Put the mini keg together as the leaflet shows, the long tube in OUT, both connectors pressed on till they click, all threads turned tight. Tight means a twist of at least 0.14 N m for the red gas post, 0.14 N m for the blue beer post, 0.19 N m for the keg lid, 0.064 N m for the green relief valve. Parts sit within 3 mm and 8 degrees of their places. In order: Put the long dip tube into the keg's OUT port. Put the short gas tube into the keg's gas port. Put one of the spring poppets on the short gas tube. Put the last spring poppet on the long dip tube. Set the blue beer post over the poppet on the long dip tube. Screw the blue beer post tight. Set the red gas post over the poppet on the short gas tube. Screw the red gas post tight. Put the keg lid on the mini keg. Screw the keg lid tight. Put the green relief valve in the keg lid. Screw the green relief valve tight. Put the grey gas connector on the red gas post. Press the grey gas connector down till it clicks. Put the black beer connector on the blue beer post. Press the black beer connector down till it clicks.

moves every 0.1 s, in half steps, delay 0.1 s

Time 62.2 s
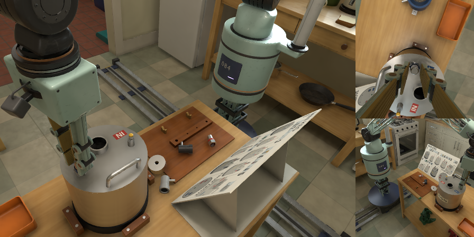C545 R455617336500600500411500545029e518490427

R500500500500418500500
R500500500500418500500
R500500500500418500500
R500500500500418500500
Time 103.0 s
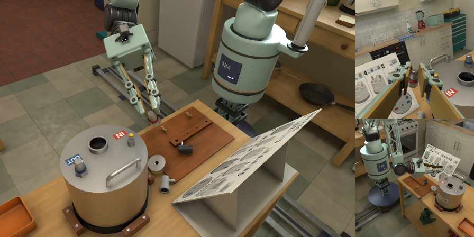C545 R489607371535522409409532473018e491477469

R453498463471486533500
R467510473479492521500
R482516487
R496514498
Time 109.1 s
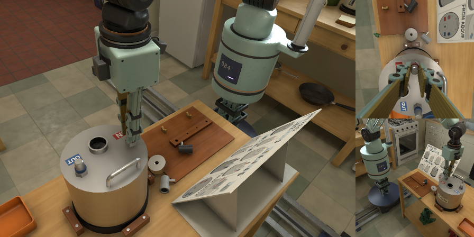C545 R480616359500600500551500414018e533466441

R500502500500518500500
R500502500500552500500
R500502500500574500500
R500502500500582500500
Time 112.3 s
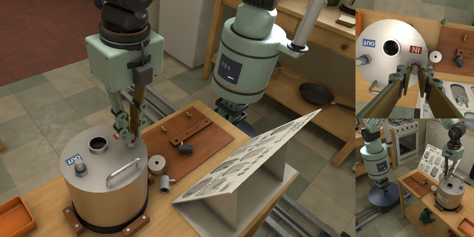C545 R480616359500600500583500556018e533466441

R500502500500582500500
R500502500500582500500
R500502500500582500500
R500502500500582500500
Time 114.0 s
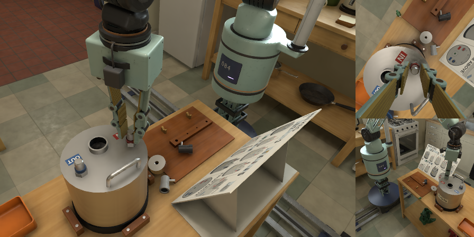C545 R480617359500600500598500481029e533466441

R500500500500418500500
R500500500500418500500
R500500500500418500500
R500500500500418500500
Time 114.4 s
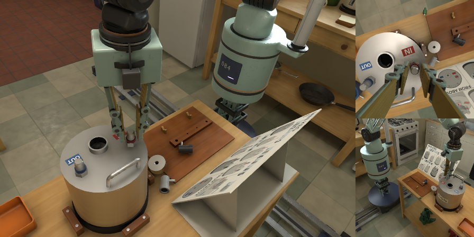C545 R480616359500600500591500542029e533466441

R500500500500418500500
R500500500500418500500
R500500500500418500500
R500500500500418500500
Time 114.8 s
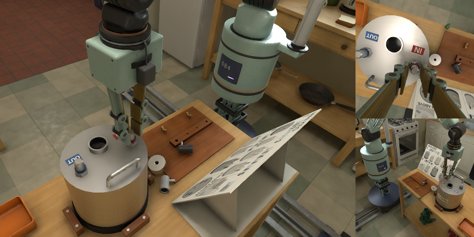C545 R480616359500600500550500587029e533466441

R500500500500418500500
R500500500500418500500
R500500500500418500500
R500500500500418500500
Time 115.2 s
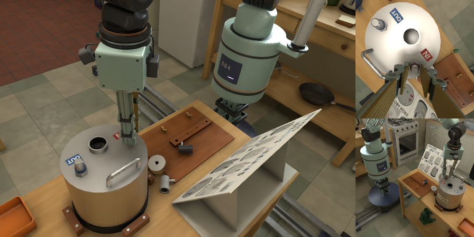C545 R480616359500600500490500600029e533466441

R500500500500418500500
R500500500500418500500
R500500500500418500500
R500502500500418500500
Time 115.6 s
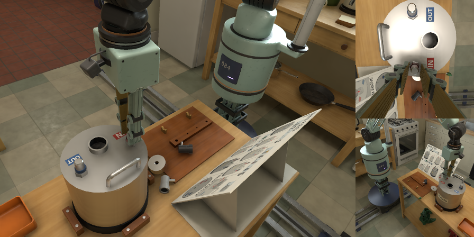C545 R480616359500600500434500575029e533466441

R500502500500418500500
R500500500500418500500
R500498500500418500500
R500500500500418500500
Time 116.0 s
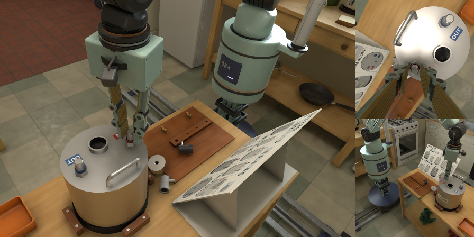C545 R480617359501600500405500531029e533466441

R500500500500420500500
R500500500500418500500
R500500500500418500500
R500500500500418500500
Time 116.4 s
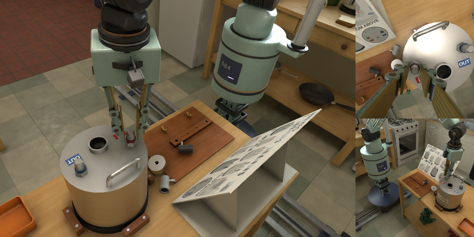C545 R480616359500600500405501470029e533466441

R500500500500418500500
R500500500498418500500
R500500500498418500500
R500500500500418500500
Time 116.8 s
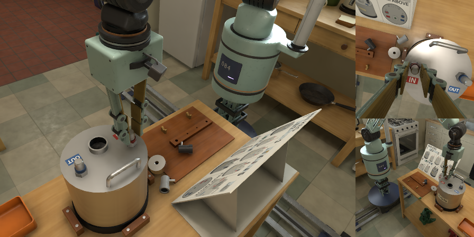C545 R480617359500600500446500416029e533466441

R500500500500418500500
R500502500500440500500
R500500500500474500500
R500500498500494500500
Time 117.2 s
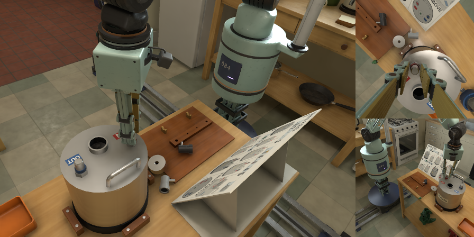C545 R480617359500600500493500400029e533466441

R500500500
R500500500500502500471
hold
R500500500
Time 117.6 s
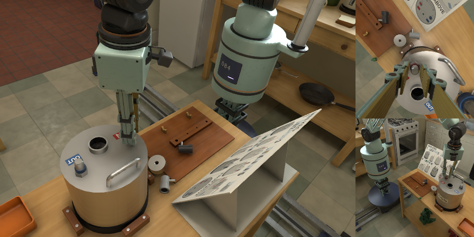C545 R480617359500600500494500400029e533466441

hold
hold
hold
hold
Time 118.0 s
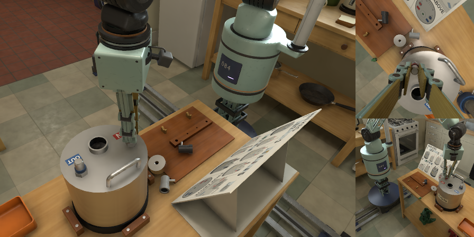C545 R480617359500600500494500400018e533466441

R500500500500520500500
R500500500500554500500
R500500500500576500500
R500500500500582500500
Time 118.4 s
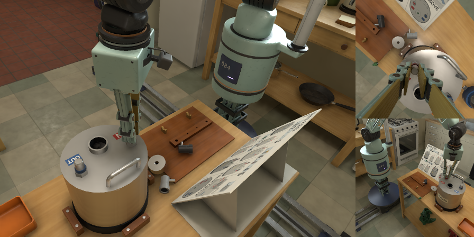C545 R480617359500600500468500405018e533466441

R500500500500582500500
R500500500500582500500
R500500500500582500500
R500500500500582500500
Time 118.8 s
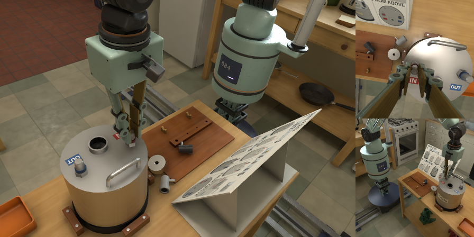C545 R480617359500600500419500441018e533466441

R500500500500582500500
R500500500500582500500
R500500500500582500500
R500500500502582500500
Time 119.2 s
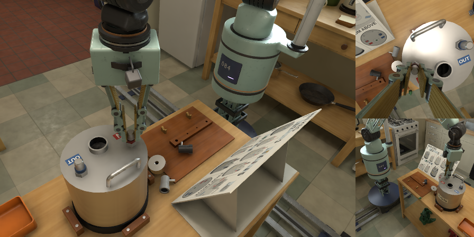C545 R480617359500600500400500499018e533466441

R500500500502582500500
R500500500500582500500
R500500500498582500500
R500500500500582500500
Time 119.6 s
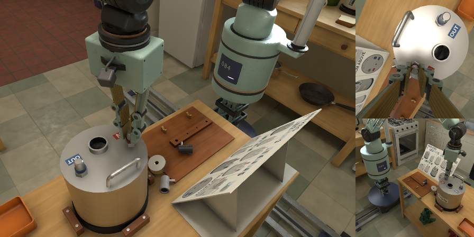C545 R480617359500600500418500557018e533466441

R500500500500582500500
R500500500500582500500
R500500500500582500500
R500500500500582500500
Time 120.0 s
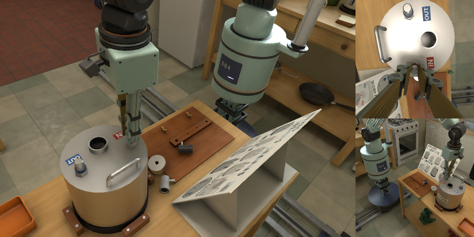C545 R480617359500600500466500594018e533466441

R500500500500582500500
R500500500500584500500
R500500500500584500500
R500500500500582500500
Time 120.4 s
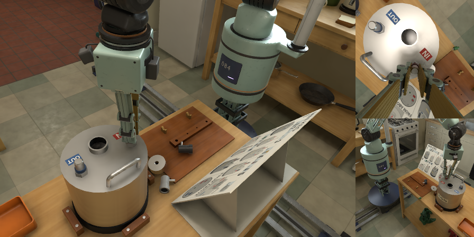C545 R480617359500600500528500596018e533466441

R500500500500580500500
R500500500500582500500
R500500500500582500500
R500500500500582500500
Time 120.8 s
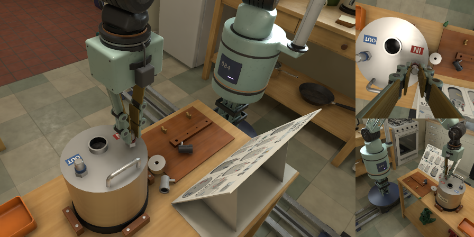C545 R480617359500600500578500562018e533466441

R500500500500582500500
R500500500500582500500
R500500500500582500500
R500500500500582500500
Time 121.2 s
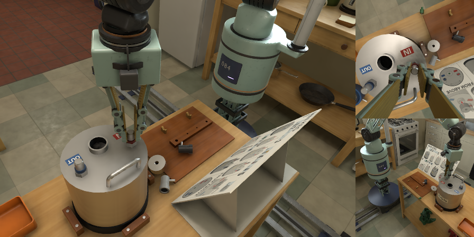C545 R480617359500600500600500506018e533466441

R500500500500574500500
R500500500500544500500
R500500500500516500500
hold
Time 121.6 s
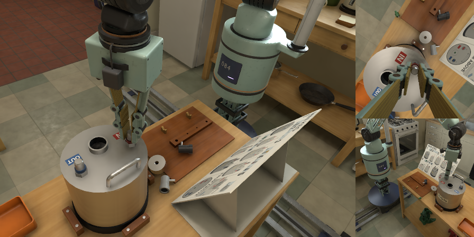C545 R480617359500600500593500463018e533466441

hold
R500500500500498500511
hold
R500500500500500500500
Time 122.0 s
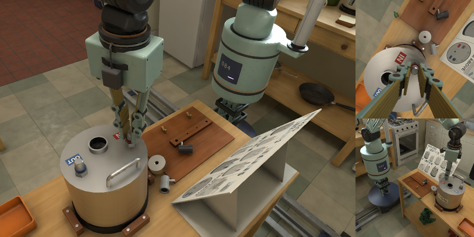C545 R480617359500600500593500463018e533466441

hold
R500500500500492500500
R500500500500462500500
R500500500500432500500
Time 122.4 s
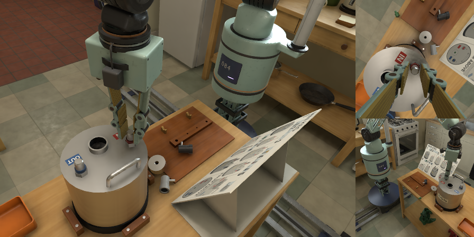C545 R480617359500600500597500474029e533466441

R500500500500420500500
R500500500500418500500
R500500500500418500500
R500500500500418500500
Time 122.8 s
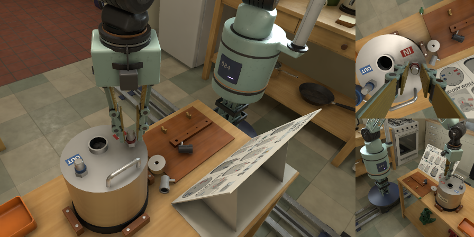C545 R480617359500600500594500534029e533466441

R500500500500418500500
R500500500500418500500
R500500500500418500500
R500500500500418500500
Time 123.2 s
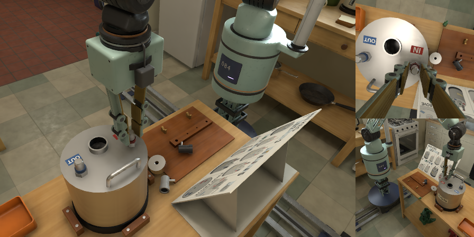C545 R480617359500600500557500582029e533466441

R500500500500418500500
R500500500500418498500
R500500500500418498500
R500500500500418500500
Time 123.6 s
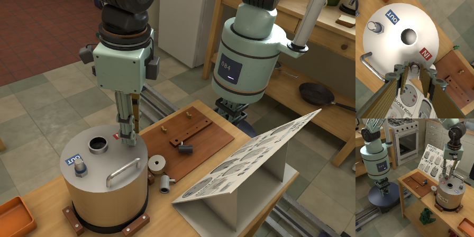C545 R480617359501600500498500600029e533466441

R500500500500418500500
R500500500500418500500
R500500500500418500500
R502500500500418500500
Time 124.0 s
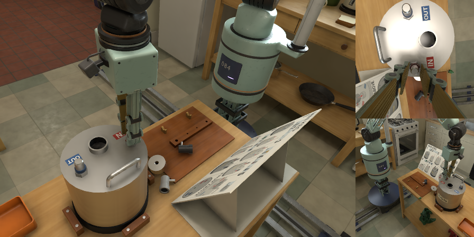C545 R480617359500600500447500585029e533466441

R500500500500418500500
R500500500500418500500
R500500500500418500500
R500500500500418500500
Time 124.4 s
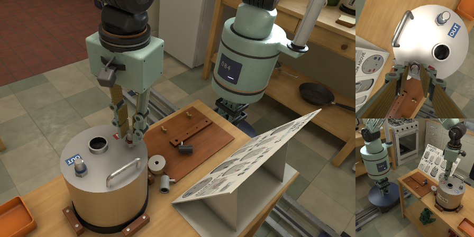C545 R480617359500600500405500531029e533466441

R500500500500418500500
R500500500500418500500
R500500500500418500500
R500500500500418500500
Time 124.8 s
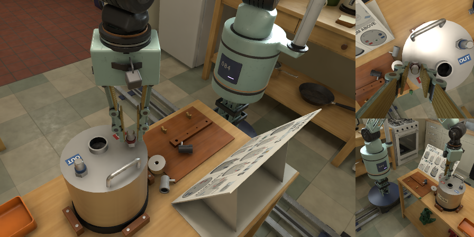C545 R480617359500600501405500470029e533466441

R500500500500418500500
R500500500500418500500
R500500500500418500500
R500500500500418500500
